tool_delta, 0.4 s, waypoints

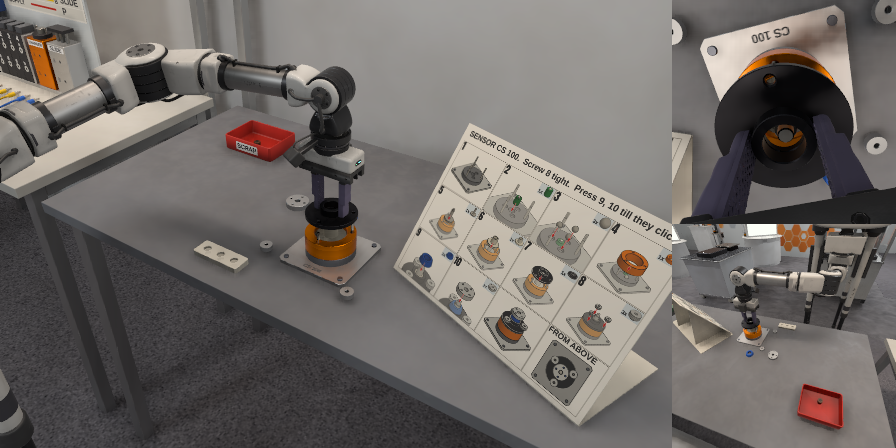R -7 577 903, 0 100 0, -83 0 56, 43. Base. Camera 693, 0 57 82, 100 0 0

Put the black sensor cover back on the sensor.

R500500510500500500490 B500500500
